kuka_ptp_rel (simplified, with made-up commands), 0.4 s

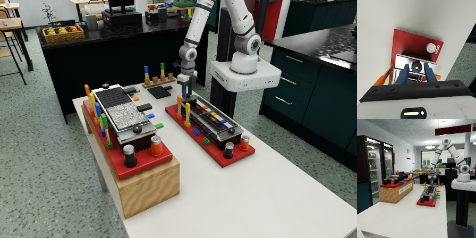R joints 75 28 130 0 22 -109, 163 -380 124, 0 0 -100, -55 84 0, 38. Torso joints 611. Base. Camera 1233 -729 719, -80 22 -56, 27 96 0

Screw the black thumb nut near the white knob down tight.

PTP_REL {A1 0.16, A2 -0.10, A3 0.04, A4 0.24, A5 0.01, A6 43.44}
GRIP(24.1)
